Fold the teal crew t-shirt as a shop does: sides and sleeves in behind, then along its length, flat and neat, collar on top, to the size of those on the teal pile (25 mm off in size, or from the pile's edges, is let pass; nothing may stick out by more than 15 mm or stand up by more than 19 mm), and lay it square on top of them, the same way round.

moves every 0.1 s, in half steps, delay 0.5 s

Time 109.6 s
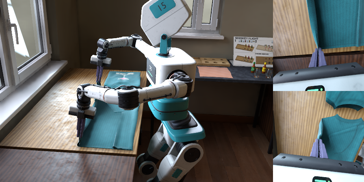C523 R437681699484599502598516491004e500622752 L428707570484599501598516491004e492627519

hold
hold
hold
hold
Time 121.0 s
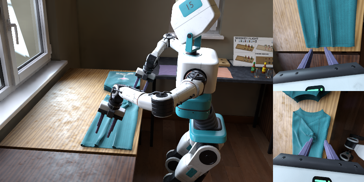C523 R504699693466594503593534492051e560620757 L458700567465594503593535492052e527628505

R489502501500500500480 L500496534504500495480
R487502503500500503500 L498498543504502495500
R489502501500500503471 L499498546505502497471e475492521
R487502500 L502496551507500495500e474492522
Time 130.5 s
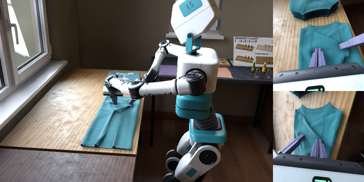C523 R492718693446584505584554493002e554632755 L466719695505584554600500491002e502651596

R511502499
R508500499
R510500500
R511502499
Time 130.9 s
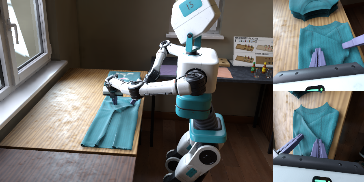C523 R495718693447584505584554493002e556633755 L466719695505584554600500491002e502651596

R511502499
R508500499
R508496499
R508494499
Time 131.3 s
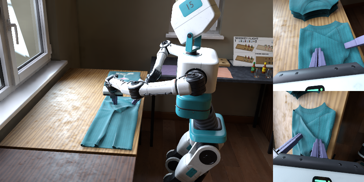C523 R497718693447584505584554493002e556633756 L466719695505584554600500491002e502651596

R506492499
R504490501
R504490501
R504492501
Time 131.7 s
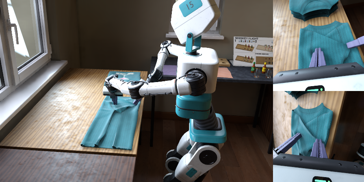C523 R500718693447584505584554493002e557634756 L466719695505584554600500491002e502651596

hold
R500500500
hold
hold
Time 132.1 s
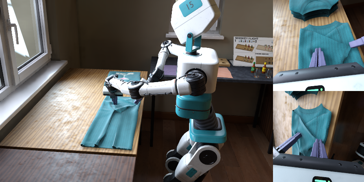C523 R501716692447584505584554493002e559633757 L466719695505584554600500491002e502651596

R501490498e497486500
R504478498500500497500e499480502
R506468499
R506464499
R503468500
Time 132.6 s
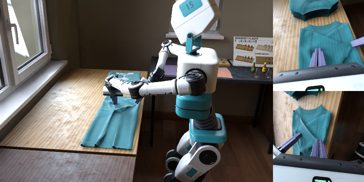C523 R502715692447584505584554493002e559633757 L466719695505584554600500491002e502651596

R499474502
R499488502
hold
hold
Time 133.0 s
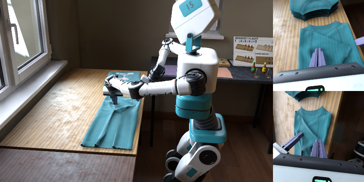C523 R503709692448585505585553493002e560630757 L466719695505584554600500491002e502651596

hold
hold
R499492489501494498511 L502498494497506500500
R499484479503488497521 L500486490495514503500
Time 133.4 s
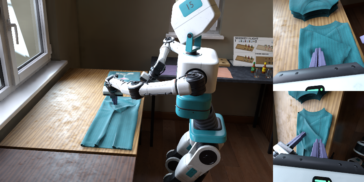C523 R504705692448585505585553493002e561627758 L466719695505584554600500491002e502651596

R500480474504486495500 L499476486495516506500
R503478471505484494526 L500468484495518509510
R501478467505482494500 L498468480494520508500
R498478465505480494511e473472483 L499468479494522508523
R498478462504478493500e472468477 L499468473494524508500
R500478459505476491511 L497466469492524509513
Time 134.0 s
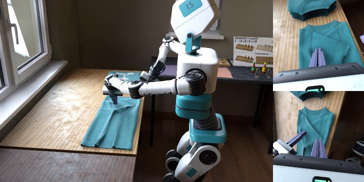C523 R503703690448586503586552497008e560626757 L466717694507585553599501486003e502649596

R500482456506476492500 L495464465492526509500
R500486453506476492500 L495464462492528509513
R500490450506472489500 L493466455491528511500
R501490449506472489500 L492466450491530511505
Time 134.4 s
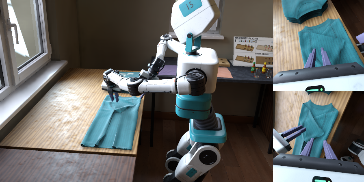C523 R504698683452588500587548511045e554621754 L466710690509587548596506471026e500645595

R503490446506472492500 L492468447491530511500
R505492444506470492500 L491472445490530512500e491470477
R506494445506470489500 L492478444490532512500
R508492444506470489500e466482451 L493484442490532510500
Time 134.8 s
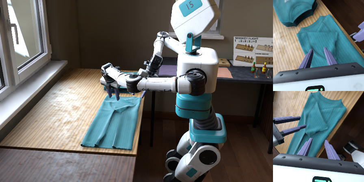C523 R504694673458591496586541529056e546615747 L465702682511591541587511452052e499639592

R509492442508470491500 L494488441490532510500
R510494441508470491500 L496492442490532512500
R512494442506470489500 L498494443490532512500
R513494443506472489500 L502494442490532512500
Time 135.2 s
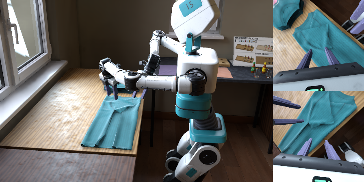C523 R505692661467594492580533550056e538611738 L463695671511594532572514432057e497633586

R513496443506472489500 L502494442491530511500
R515496445506472492500 L502494442491528511500e498486459
R513496446506472492500 L503494446491528511500e500480459
R514498449505474491500 L505494447492528509500
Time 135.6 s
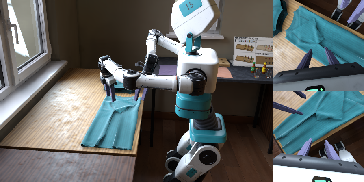C523 R506690648476597491568523570056e530608727 L462692658509597522552514416057e495630579

R515498450505476491500 L505498447491526508500
R514496452506478492500 L506498448491526508500
R514498455505478494500 L507498451492524509500
R513500459504478495500 L506498455494522508500
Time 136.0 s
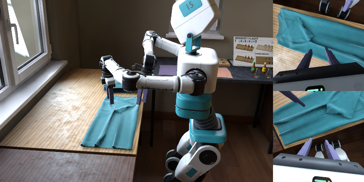C523 R510689635485599493552514584056e524608714 L462691645504599513529512405057e494628569

R512500463504482493500e493502455 L505498460492520506500
R511500465504484493500e496498455 L505498463495518506500
R511500468504484495500e496504461 L505500465495516506500
R509500474503486497500e498504467 L504500470496514505500
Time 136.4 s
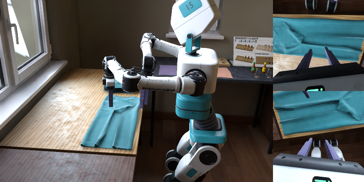C523 R513688624494600496536506593056e520609701 L464690633498600507507507400057e495625560

R504500485e500500484 L504498483
Re499502494
L502500501498500499500
R500500500
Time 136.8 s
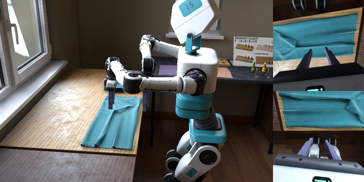C523 R516688615499600498522502598056e518610691 L465689623493600503491502400057e497624551

hold
B500500504
B501500511
B501500519
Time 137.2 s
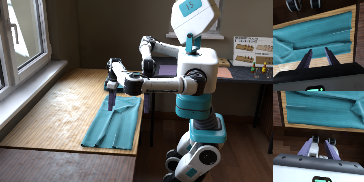C523 R517688612501600500516500599056e518611686 L466689619491600502485500401057e498624547

B501500526
L500500497 B501500534
R501500498 B501500541
B502500547
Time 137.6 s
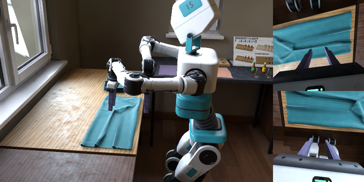C523 R517688611501600500515500599056e518611686 L466689619491600501485500401057e498624547

B502500553
B502500559
R500500500500498500500 B503500564
L501500498 B503500568
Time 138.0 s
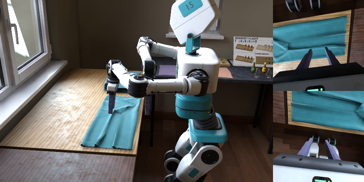C523 R518688605501600500507500600056e513611680 L466689609491600500493500400057e504624540

R498500499 B503500572
R501500498 B503501575
B503501577
B503500579
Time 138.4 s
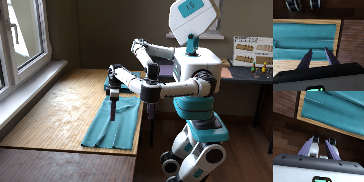C523 R522688593501600500491500600056e504611665 L470689588491600499509500400057e518624526

L500500500 B503500581
B503500581
B503500580
B503500579
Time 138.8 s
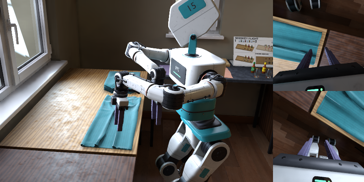C523 R529688577501600500468500595056e496611644 L480689561491600497531500405057e541624511

B503500577
B503500574
B503500571
B503500567
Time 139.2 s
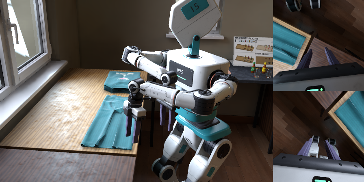C523 R542688563501600500446500584056e493611619 L499689534492600495554500416057e570624502

B503501563
B502501557
B502500551
L499500502 B502500545
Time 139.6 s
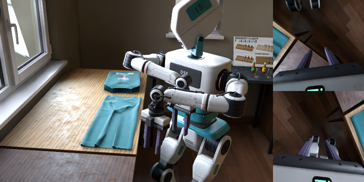C523 R558688552501600501427500568056e496611595 L522689514494600493573500431057e599624500

B502500539
B501500532
B501500524
B500500516
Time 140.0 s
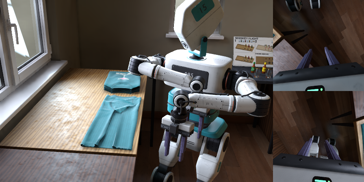C523 R572688546501600501415500553056e503611576 L545689502495600492585500447057e623624503

R497500500500502500500 L497500500 B500500509
B503500503
B514500500
B530500500
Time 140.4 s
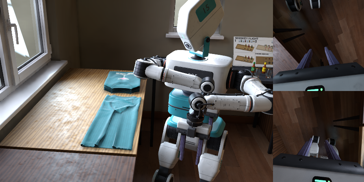C523 R581688544501600501409500542056e510611565 L559689497496600492591500458057e637624507

L498504496500500500500 B544500501
B551500501
B551500500
B546500500
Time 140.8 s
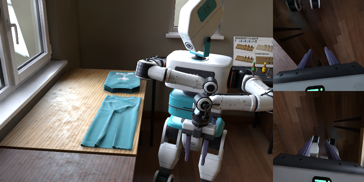C523 R583688543500600501408500539056e511611562 L563689496496600492592500461057e640624508

B535500501
B520500501
B505500498
B499500493
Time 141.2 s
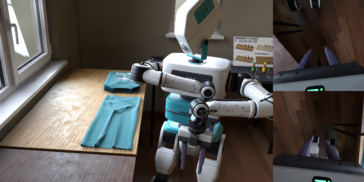C523 R576688527500600501408500539056e504611546 L556689479496600491592500461057e633624493

B499500485
B501500477
L497500497 B502500469
B503500462
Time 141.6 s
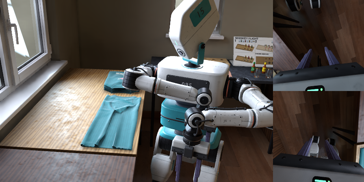C523 R569688512501600501408500539056e497611531 L549690464497600492592500461057e627624478

L499500502 B503500454
R498500499 B503500448
R497500500 L499500502 B504500442
B504500436
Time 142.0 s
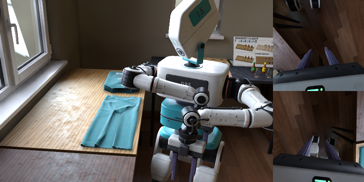C523 R566688513501600501410500543056e495611535 L544689466496600492590500457057e622624476

B504499432
B504499428
B504500425
B504500422
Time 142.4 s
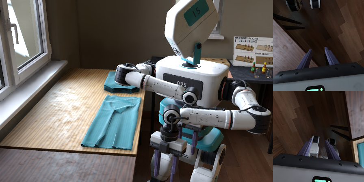C523 R555688514501600501417500555056e487611546 L526689471495600492584500445057e604624470

L500500500 B505500421
B505500420
B504499420
B504499421
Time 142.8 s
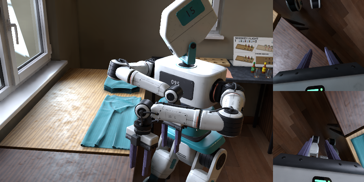C523 R538688518501600500430500572056e478611564 L501689482494600493570500429057e577624465

B505500423
B505500426
B504500430
B503500434
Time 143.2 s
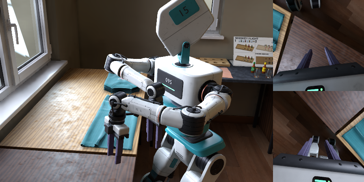C523 R520688528501600500450500587056e473611587 L475689502492600495550500414057e545624466

B503500438
B503500444
B503500450
B503499457
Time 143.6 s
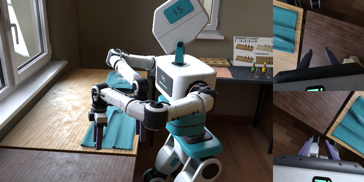C523 R505688541501600500472500596056e474611610 L455689527491600497528500404057e514624476

B502499464
B502500472
R501500498 L500500497 B501501480
B501500488
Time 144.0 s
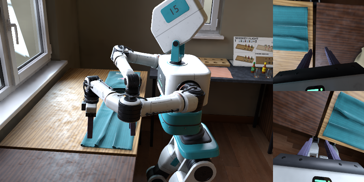C523 R496688555501600500491500600056e479611627 L444689550491600499509500400057e492624488

L500500497
hold
L501500498
hold
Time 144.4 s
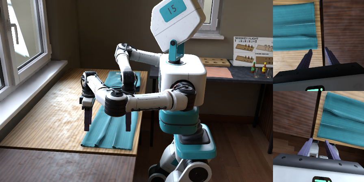C523 R492688563501600500503500600056e483611638 L440689565491600500498500400057e480624498

hold
R500502500 L500502500
R500510500 L500510500
R499518502 L499518502
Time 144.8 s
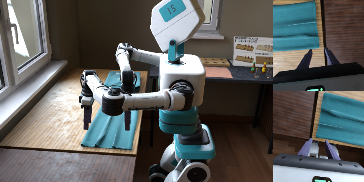C523 R491688565501600500505500600056e484611639 L439689567491600500495500400057e478624499

R499526502503502500500 L497524503502502501500
R497530500 L499528504503502500500
R498534499 L500534503
R499538502 L497536503
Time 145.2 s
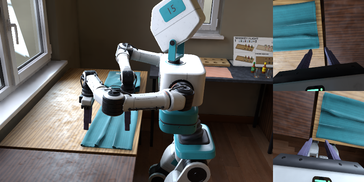C523 R491689565501600500505500600056e484611639 L439690567491600500495500400057e478624499

R499540502503502500500 L496538505502502501500
R496540502 L498540506504502501500
R497542500 L499540504
R497542500503500500500 L499540504503502500500
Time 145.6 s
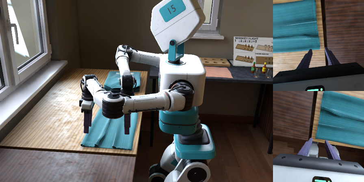C523 R491695565501600501506499600056e483613638 L439695567491600502495501400057e478627499

R499540502503502500500 L499538504
R497538500 L497536503502502501500
R496534502 L499534504
R499530502503500500500 L499530504503500500500e499510504
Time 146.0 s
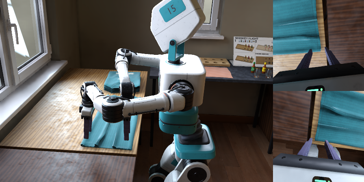C523 R490704565501600503507497600056e483618636 L439704568491600503494503400057e478631499

R500526500 L499526502503500500500
R500522500500502500500 L499520502
R497512500 L499512502
hold
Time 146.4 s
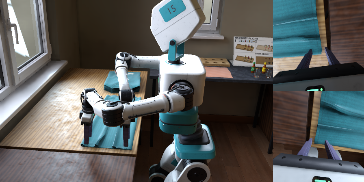C523 R490713565502600504508496600056e482623634 L438713569491599505492504400057e478636500

hold
hold
L500500500
R502504501 L500502500
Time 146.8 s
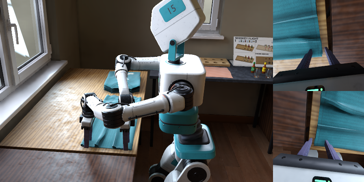C523 R489718565502600505509495600056e482626633 L438718570491599506492505400057e478638500

R502506501 L500504500
R500506500 L500504500
R500506500 L500504500
R500506500 L500504500
R500506500 L500504500
R500504500 L500506500
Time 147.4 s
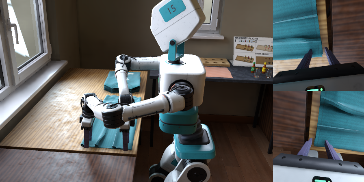C523 R489718566502600505509495600056e482627633 L438718570491599506492505400057e478639500

R500504500 L499506502
R500506500 L499506502
R500506500 L500506500
L500506500
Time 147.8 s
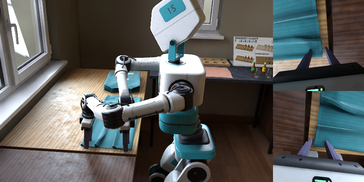C523 R489720566502600505509495599056e482627633 L438719570491599506492505400057e478639500

R500504500500500500496 L498506499500502500496
hold
R500506500 L500506500
hold
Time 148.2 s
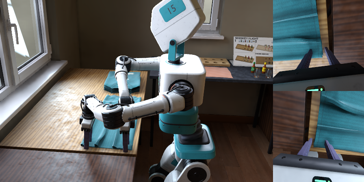C523 R489721566502600505509495599056e482628633 L438720570491599506492505400057e478640501

hold
R500504500
R500504500498500499496 L501506498500500500496
R500504503 L500506500
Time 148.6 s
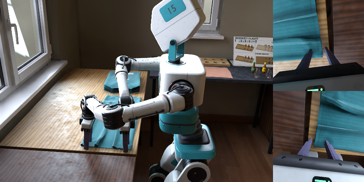C523 R489721566501600505509494599056e482628632 L438721570491599506491506401057e478640501

R500506503498500499496 L500506500497500500496
R499506504 L500506503
R499504504499500502495 L500506503498500499496
R501506506 L501506506
